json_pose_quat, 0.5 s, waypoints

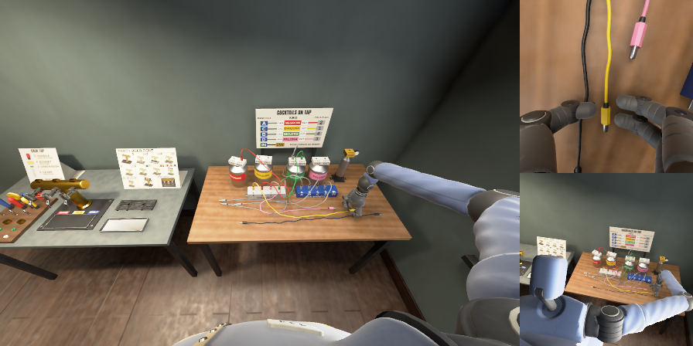R 728 -637 12, 0 0 -100, 100 7 0, 28, tips 0 -26 158, 15 24 160, -15 24 160. Base. Camera 138 -17 970, 72 -5 -70, -8 -100 -1
{"arm": {"position": [0.728, -0.637, 0.012], "rotation": [0.000, -0.682, -0.731, 0.003], "gripper": 0.028, "thumb": [0.000, -0.026, 0.158], "index": [0.015, 0.024, 0.160], "middle": [-0.015, 0.024, 0.160]}, "base": [0.000, 0.000, 0.000]}

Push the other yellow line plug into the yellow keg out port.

{"arm": {"position": [0.728, -0.637, 0.000], "rotation": [0.000, -0.667, -0.745, 0.002]}}
